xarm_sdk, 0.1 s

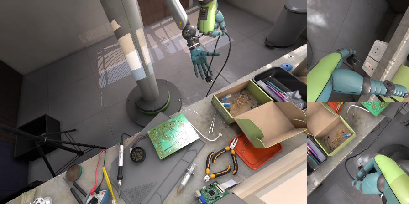R 430 161 792, 33 65 -68, 7 -74 -67, 0, tips 16 43 124, 17 52 126, 7 45 63, -10 43 56, -22 42 51. L 401 155 572, 81 -57 -14, -9 -35 93, 96, tips 86 14 98, 32 -129 110, 4 -153 102, -21 -130 111, -46 -109 96. Camera 651 -344 1150, -48 25 -84, 68 71 -18
right.set_servo_cartesian([429.5, 161.2, 791.8, -135.4, -16.9, -10.8])
right.set_gripper_position(0)
right.move_thumb(15.5, 42.6, 124.4)
right.move_index(17.0, 51.7, 125.7)
right.move_middle(6.5, 44.8, 62.7)
right.move_ring(-10.2, 42.7, 55.6)
right.move_little(-22.1, 42.2, 51.0)
left.set_servo_cartesian([401.3, 155.1, 572.0, 98.5, -19.6, 52.0])
left.set_gripper_position(850)
left.move_thumb(86.5, 14.5, 97.7)
left.move_index(31.5, -128.9, 110.3)
left.move_middle(4.3, -153.3, 101.7)
left.move_ring(-21.0, -129.5, 111.1)
left.move_little(-45.6, -109.4, 96.4)

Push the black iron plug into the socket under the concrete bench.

right.set_servo_cartesian([429.3, 161.1, 792.1, -135.4, -16.9, -10.8])
right.move_thumb(19.3, 73.1, 108.9)
right.move_index(22.6, 20.3, 108.5)
right.move_middle(6.5, 44.8, 62.6)
right.move_ring(-10.7, 42.0, 56.0)
right.move_little(-21.8, 42.2, 51.1)
left.move_thumb(86.5, 14.5, 97.9)
left.move_index(31.4, -129.4, 109.6)
left.move_middle(4.4, -153.0, 101.5)
left.move_ring(-20.6, -130.2, 111.3)
left.move_little(-45.8, -109.9, 96.0)
